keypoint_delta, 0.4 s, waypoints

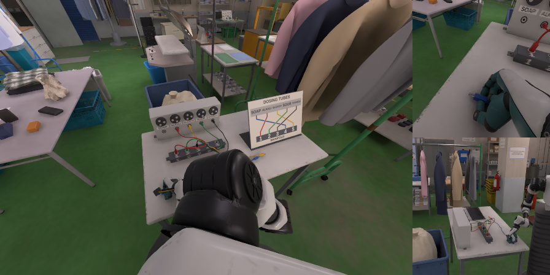R -204 696 278, -41 89 -20, -36 5 93, 3, tips 17 33 106, 18 59 107, 6 44 73, -10 40 66, -21 39 59. Base. Head -76 46. Camera 1512, 0 72 69, 100 -1 0

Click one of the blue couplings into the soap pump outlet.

R500489500500500503503500495t503520488i503481489m500500495r500500496l501501496 B500500500
